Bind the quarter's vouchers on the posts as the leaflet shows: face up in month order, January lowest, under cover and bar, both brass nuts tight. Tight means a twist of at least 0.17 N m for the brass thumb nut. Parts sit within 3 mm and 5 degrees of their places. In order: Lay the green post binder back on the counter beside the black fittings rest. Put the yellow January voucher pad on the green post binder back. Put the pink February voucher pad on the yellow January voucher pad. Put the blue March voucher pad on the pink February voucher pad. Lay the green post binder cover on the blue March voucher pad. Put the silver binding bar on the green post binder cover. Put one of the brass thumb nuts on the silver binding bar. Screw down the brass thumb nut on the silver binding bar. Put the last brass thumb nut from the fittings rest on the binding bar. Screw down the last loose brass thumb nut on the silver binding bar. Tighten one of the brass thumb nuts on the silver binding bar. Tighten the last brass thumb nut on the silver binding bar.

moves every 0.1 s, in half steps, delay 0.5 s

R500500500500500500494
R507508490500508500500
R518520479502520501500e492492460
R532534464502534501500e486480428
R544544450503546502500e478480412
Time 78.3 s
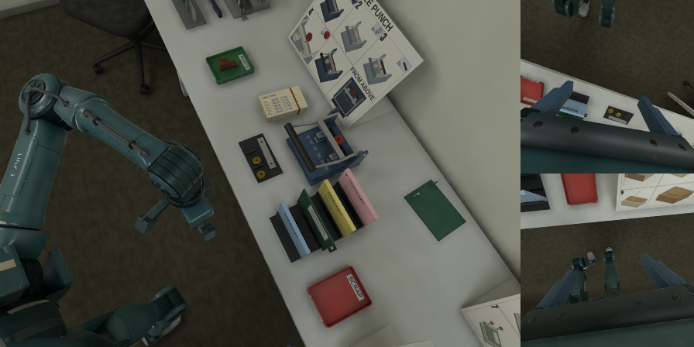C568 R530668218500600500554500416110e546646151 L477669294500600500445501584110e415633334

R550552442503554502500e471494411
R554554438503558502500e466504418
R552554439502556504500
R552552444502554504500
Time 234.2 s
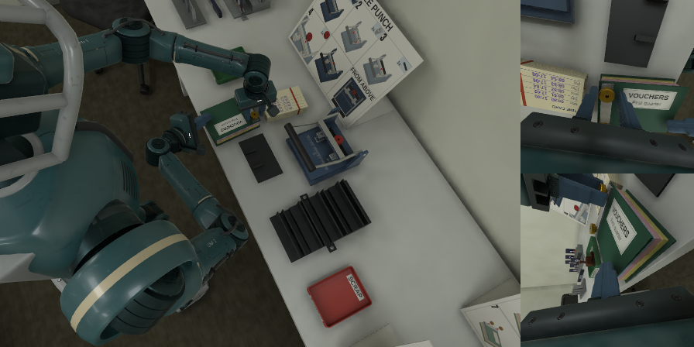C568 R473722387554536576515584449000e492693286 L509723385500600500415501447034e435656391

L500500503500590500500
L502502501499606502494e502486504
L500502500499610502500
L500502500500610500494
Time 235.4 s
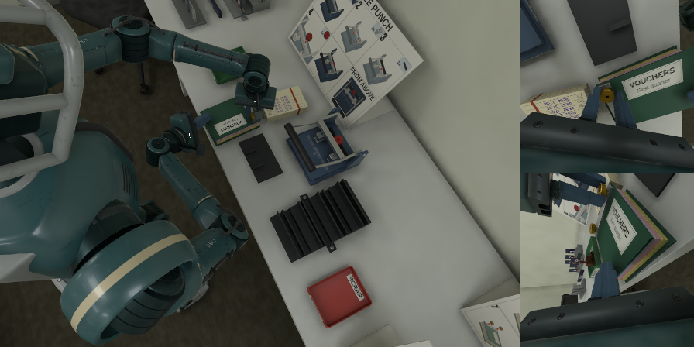C568 R473722387554537576515584449000e492693286 L509723385501600500406501533024e435653392

L499500502502610501500
L499500502500610503500e504488501
L499500502500610503500
L499500502500610503500
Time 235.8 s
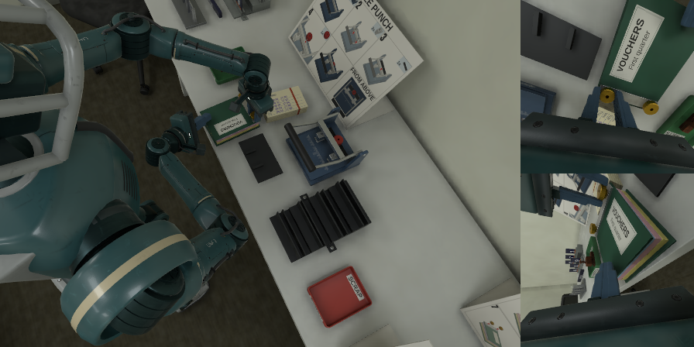C568 R473722387554536576515585449000e492693286 L510723385501600500460501592024e436651393

L499500502499610502500
L499500502499610502500e502490501
L499500502500610500500
L499500502502610501500
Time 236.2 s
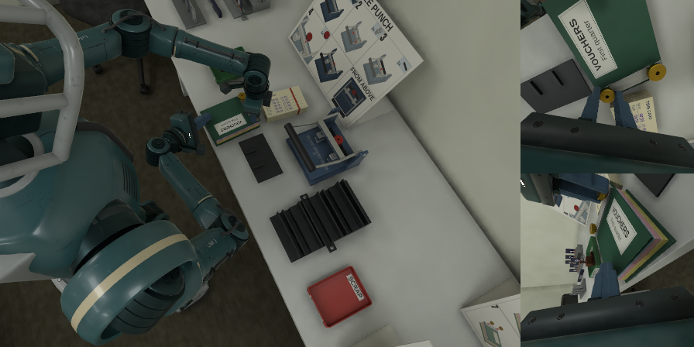C568 R473722387554537576515584449000e492693286 L510723385500600500540500591024e436650393

L499500502502610501500
L499500502500610503500e504494498
L499500502500610503500
L499500502500610503500
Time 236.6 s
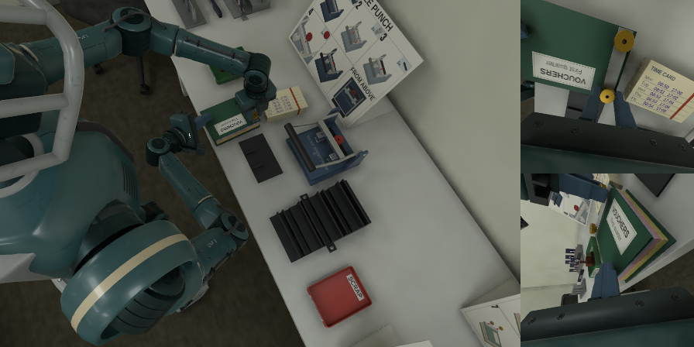C568 R473722387554537576515584449000e492693286 L510723385500600499594500533024e437648393

L499500502500610503500e503490500
L499500502500610500500
L499500502500604500500
L499500502502564501500
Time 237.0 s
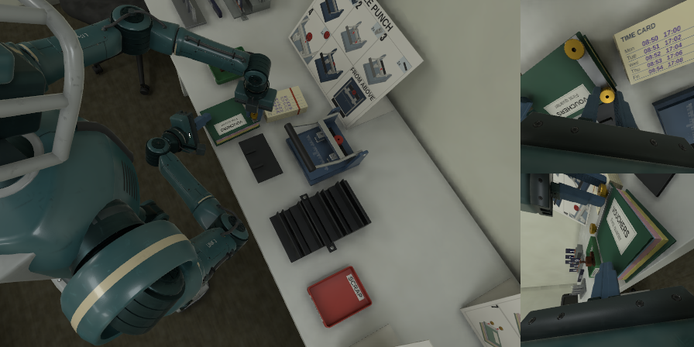C568 R473722387554537576515584449000e492693286 L509723385500600500588500453024e437648393

L499500502502522501500
hold
hold
L499500502500454500514
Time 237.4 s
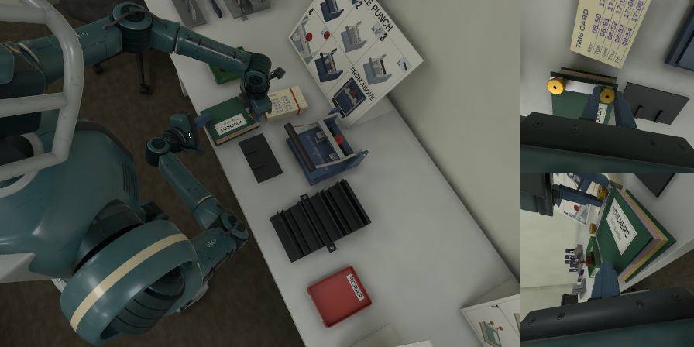C568 R473722387554537576515584449000e492693286 L509723385500600500526500403024e437647393

L499500502500408500510e503500500
L502500501500390500500
L503500500500390500500
L500502500500390500500e500502500
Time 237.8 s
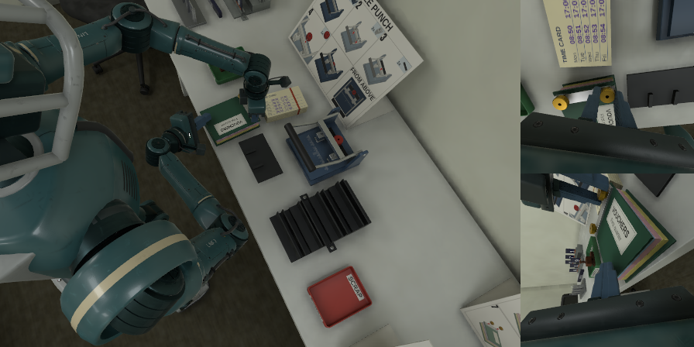C568 R473722387554537576515584449000e492693286 L509723385500600500507500400024e437647393

L500502500500388500500
L500500500501388498500
L500500500501390498500
L500500500500390500500e501502498
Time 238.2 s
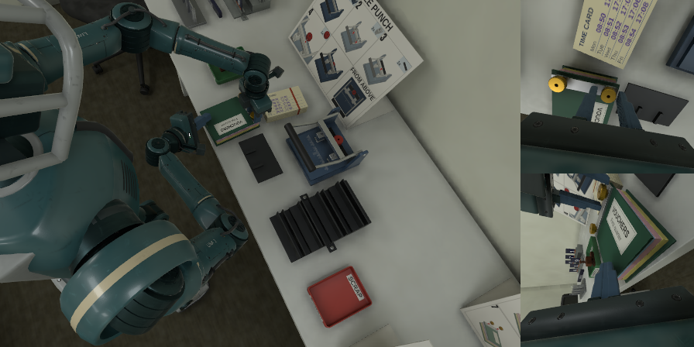C568 R473722387554537576515584449000e492693286 L509723385500600500565500424034e437648393

L502502501500390500500
L502502501500390500500
L500502500500390500500
L502500501501388498500e497502500
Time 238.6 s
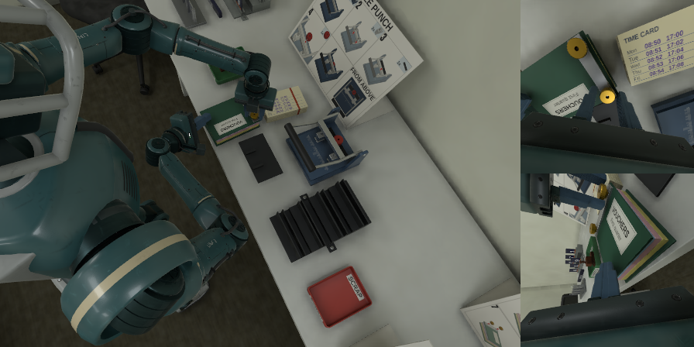C568 R473722387554537576515584449000e492693286 L509723385500600500600500497034e437649393

L500500500501390498500
L500500500498390499500
L500502500498390499500
L502502501500390500500e498502499
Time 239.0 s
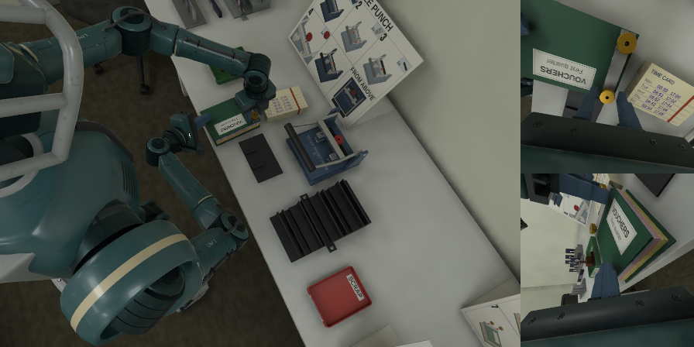C568 R473722387554537576515584449000e492693286 L509724385500600500570500571034e436650393

L502500501501390498500
L500500500501388498500
L500500500500388500500
L500502500500390500500e498508496
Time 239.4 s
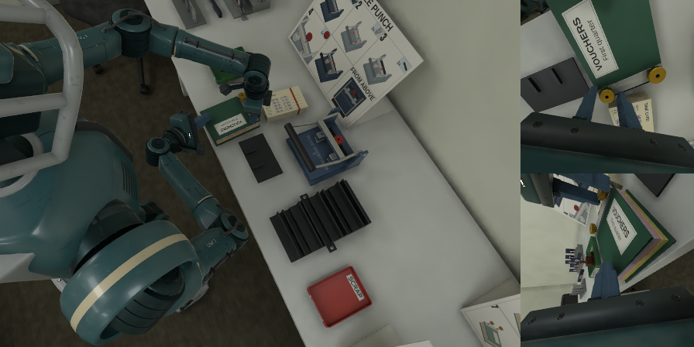C568 R473722387554537576515584449000e492693286 L509724385500600499495501600034e436651393

L502502501501390498500
L500500500500390497500
L500500500500390497500e497506500
L500502500500390500500
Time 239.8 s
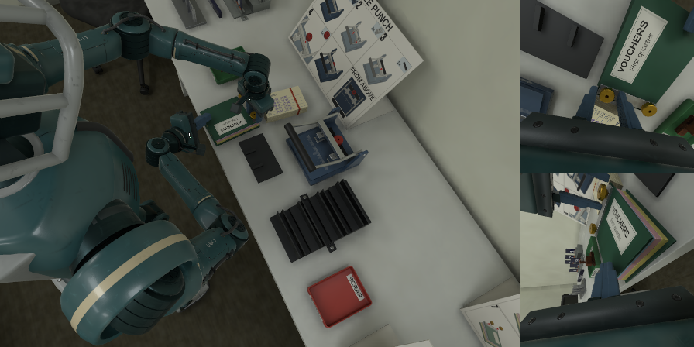C568 R473722387554537576515584449000e492693286 L509723385500600500423500564034e436653392

L502500501500390500500
L500502500500390500500
L500500500501398498494e498506499
L500502500501438498500
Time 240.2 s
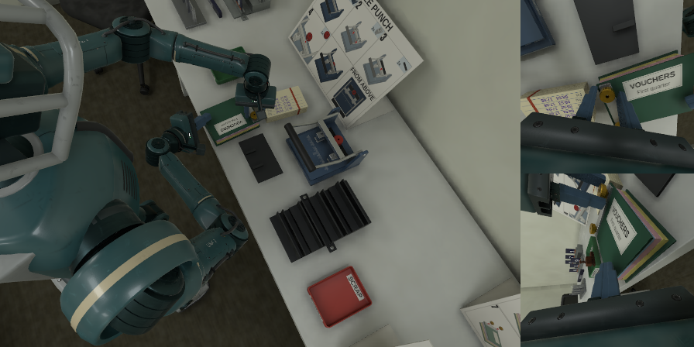C568 R473722387554537576515584449000e492693286 L509724385500600500401500487034e435655392

L502500501500490500494
L502500501500548500494
L502500501500590500494
L502500501499606502500
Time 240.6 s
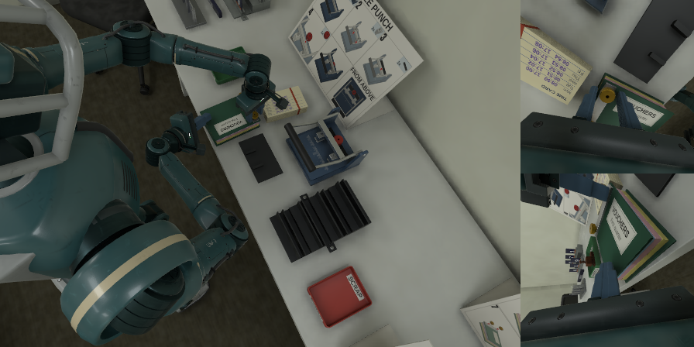C568 R473722387554537576515584449000e492693286 L509724385499600500442500418034e435657391

L500500500499610502494e502486504
L500500500499610502500
L500500500499610502500
L500500500499610502500
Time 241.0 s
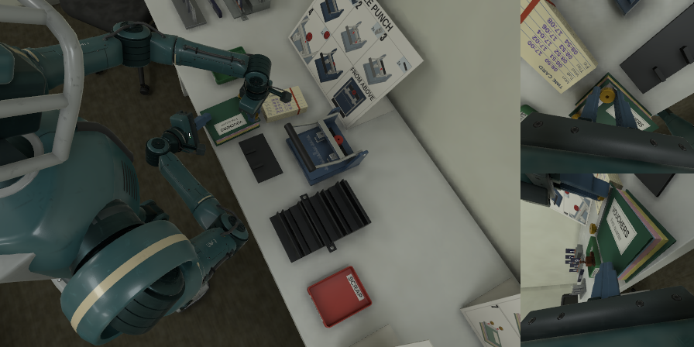C568 R473722387554537576515584449000e492693286 L509724385500600501436500423024e435656391

L500500500499610502500e502488504
L500500500502610501500
L500500500502610501500
L499500502500610503500e503488502
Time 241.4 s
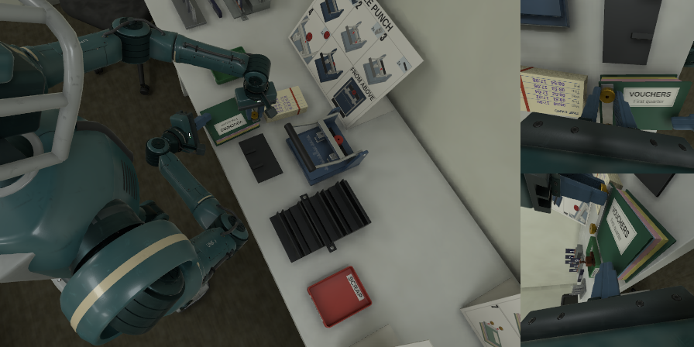C568 R473722387554537576515584449000e492692286 L509724385500600500400500493024e435654392

L499500502500610503500
L499500502500610503500
L499500502500610503500
L499500502500610503500e506490499
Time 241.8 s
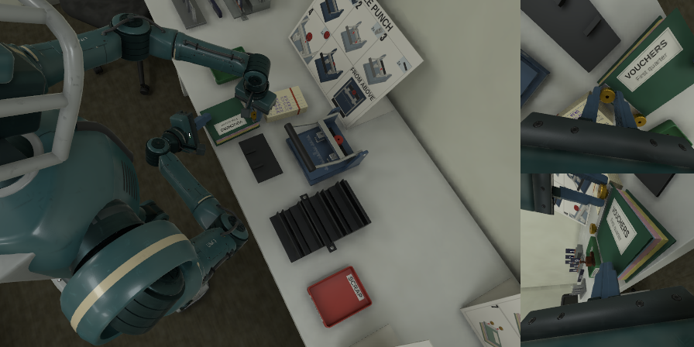C568 R473722387554537576515584449000e492693286 L509724385501600500427500569024e435652393

L499500502500610500500
L499500502500610500500
L499500502500610503500
L499500502500610503500e506490499
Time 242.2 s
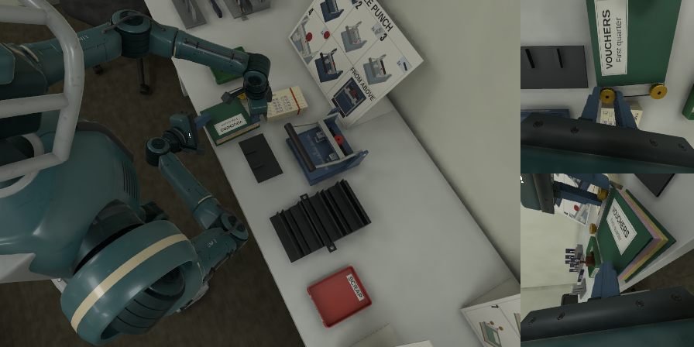C568 R473722387554537576515584449000e492693286 L510724385501600500501500600024e436651393

L499500502499610502500
L499500502500610500500
L499500502502610501500
L499500502502610501500e504490501
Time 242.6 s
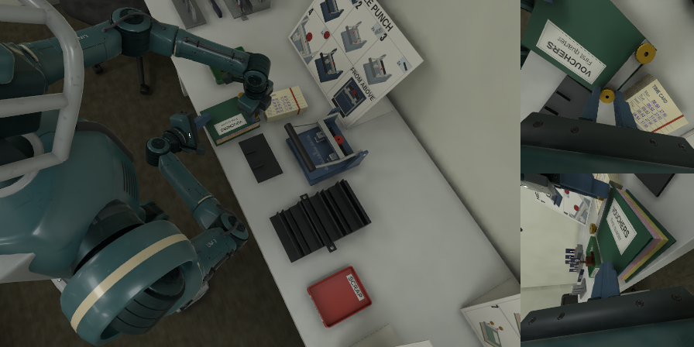C568 R473722387554537576515584449000e492693286 L510724385501600499574500567024e437650393

L499500502500610503500
L499500502500610503500
L499500502499610502500
L499500502499610502500e502492501
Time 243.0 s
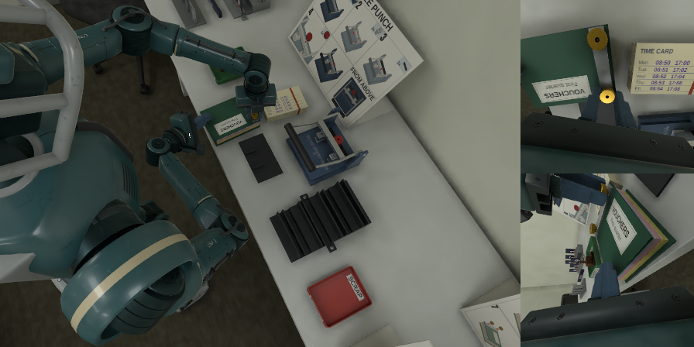C568 R473722387554537576515584449000e492693286 L509724385500600499600500492024e437648393

L499500502500602500500
L499500502500564500500
L499500502502524501500
hold
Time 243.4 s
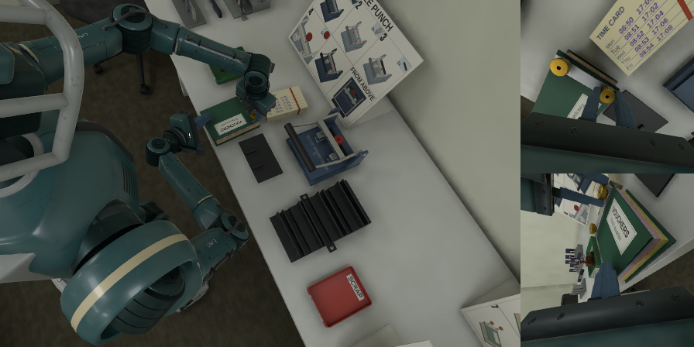C568 R473722387554537576515584449000e492693286 L509724385500600500562500421024e437647393

hold
L499500502500454500514
L499500502500408500510
L500500500500390500500e501500498
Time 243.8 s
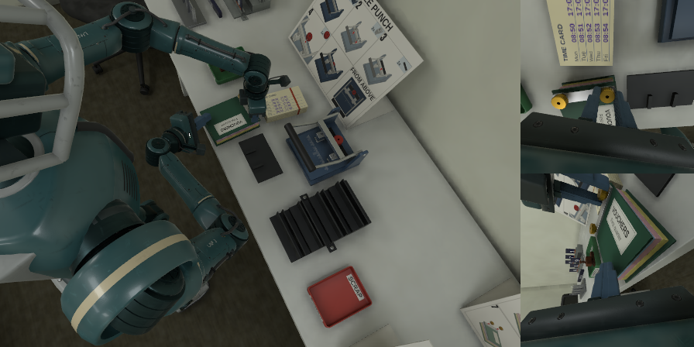C568 R473722387554537576515584449000e492693286 L509724385500600500507500400024e437646393

L503500500500388500500
L503500500501388498500
L500502500501390498500
L499502502500390500500e500502500
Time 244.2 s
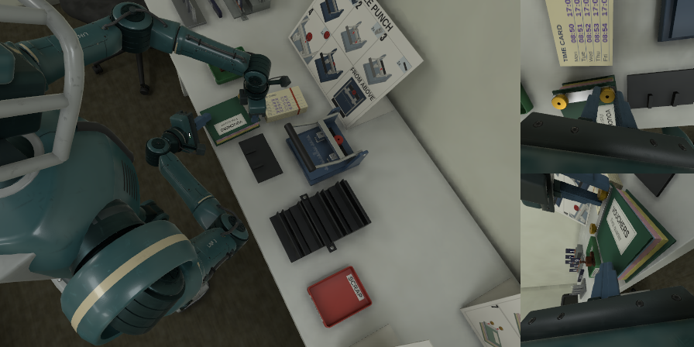C568 R473722387554537576515584449000e492693286 L509724385500600500529500404033e437647393

L500502500500390500500
L503500500500390500500
L500500500500388500500
L500500500501388498500e499502502
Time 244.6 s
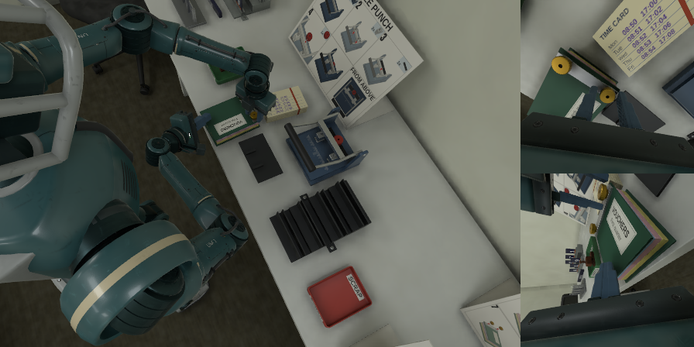C568 R473722387554537576515584449000e492693286 L509724385500600500590500457034e437648393

L502500501501390498500
L502500501501390498500
L500502500498390499500e497504500
L500502500498390499500
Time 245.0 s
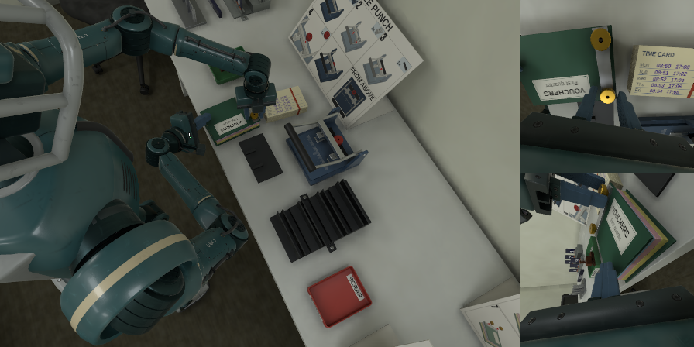C568 R473722387554537576515584449000e492693286 L509724385500600500593501537034e437649393

L502500501500388500500
L500502500500388500500
L500502500501390498500e497504500
L500500500501390498500
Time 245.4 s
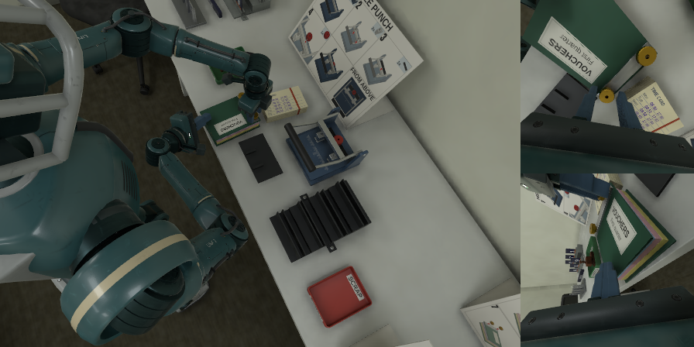C568 R473722387554537576515584449000e492693286 L509724385500600500536500593034e436650393

L502500501500390500500
L502500501498390499500
L500502500500390497500e497506500
L499500502501390498500
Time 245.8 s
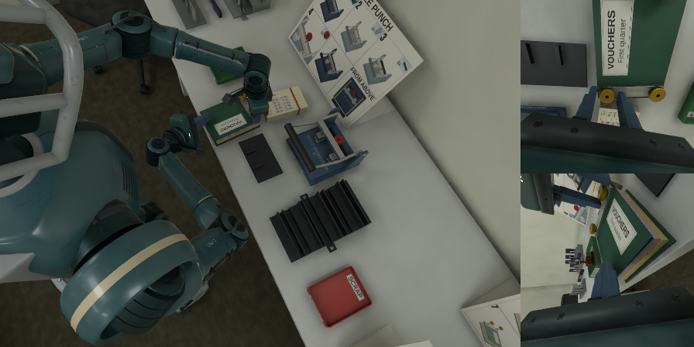C568 R473722387554537576515584449000e492693286 L509724385500600500455500589034e436652393

L500500500500390500500
L501502498500388500500
L500502500501388498500e500508497
L502500501501390498500
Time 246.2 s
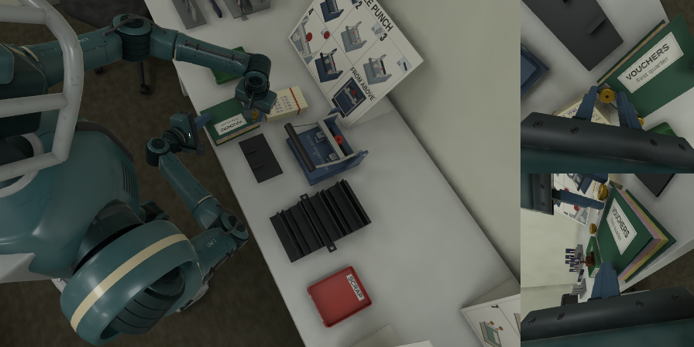C568 R473722387554537576515584449000e492693286 L509724385500600500404500528034e435653392

L500500503500398497494
L500502500498440499500
L499502502500490500494
L500500500502546501494
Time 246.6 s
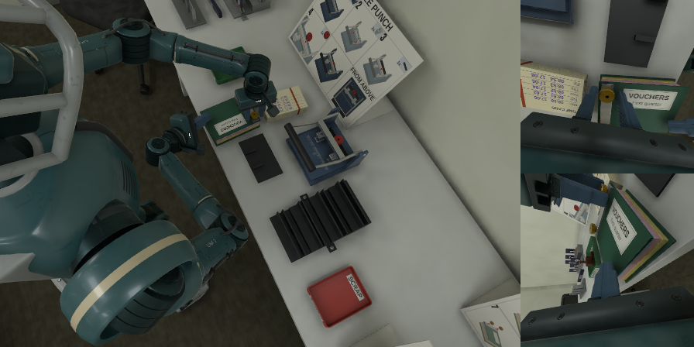C568 R473722387554537576515584449000e492693286 L509724385500600500415500448034e435655391

L502500501502590501494e504486505
L502500501499608502500
L500500500499610502494
L500500500499610502500
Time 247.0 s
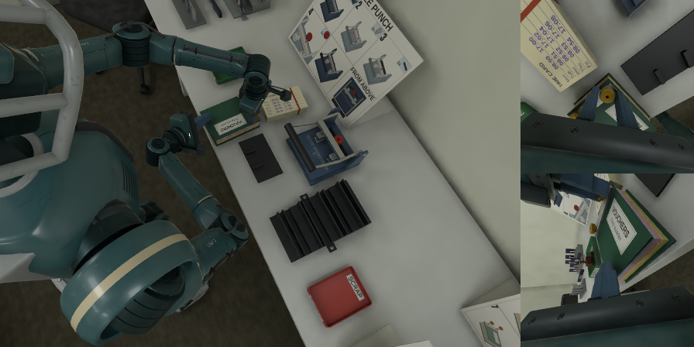C568 R473722387554537576515584449000e492693286 L509724385500600500457500410025e435657391

L500500500499610502500e502486504
L500500500499610502500
L500500500500610503500
L500500500500610503500
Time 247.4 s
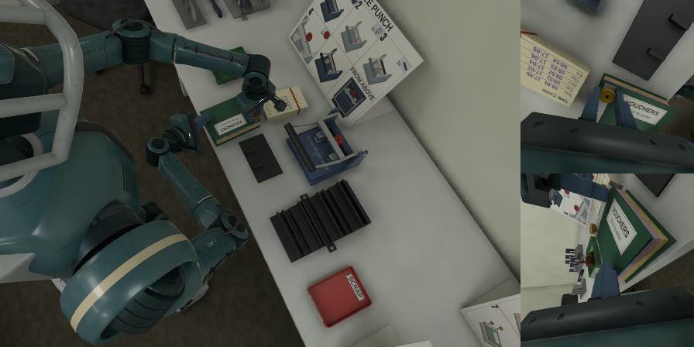C568 R473722387554536576515584449000e492693286 L509724385500600500411500454024e435655392

L500500500502610501500e503488502
L500500500500610500500
L499500502499610502500
L499500502500610503500
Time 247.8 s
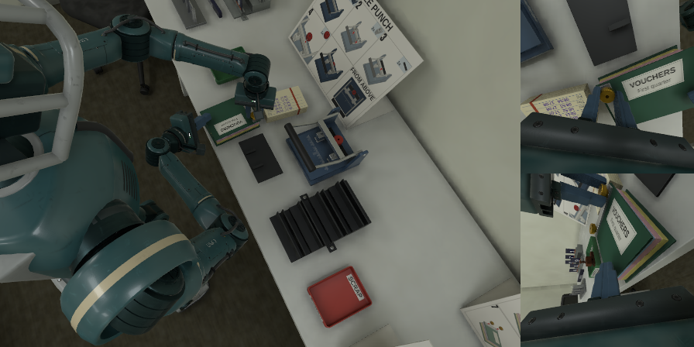C568 R473722387554537576515584449000e492693286 L509724385501600500406501534024e436653392

L499500502500610503500e504488501
L499500502500610503500
L499500502502610501500
L499500502500610500500
